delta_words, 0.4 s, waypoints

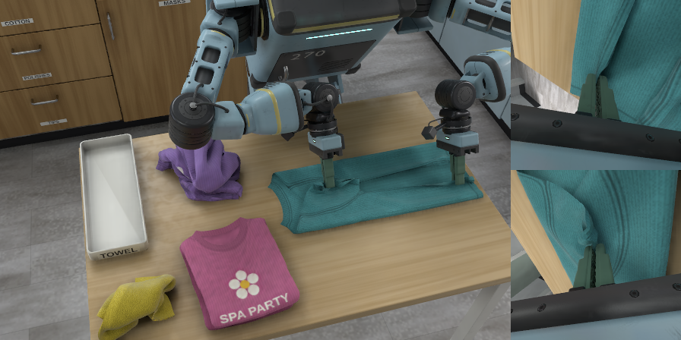R 187 1020 866, 15 82 -55, -20 57 80, 3. L 504 1024 880, 13 82 -55, -20 57 80, 4. Base. Camera 1828, 1 75 66, 100 -1 0

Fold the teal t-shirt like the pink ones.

R left 2 up 1 away 2 tipaway 7 tipleft 2 open 14 L up 1 away 3 tipaway 7 tipleft 2 open 14 B500500500
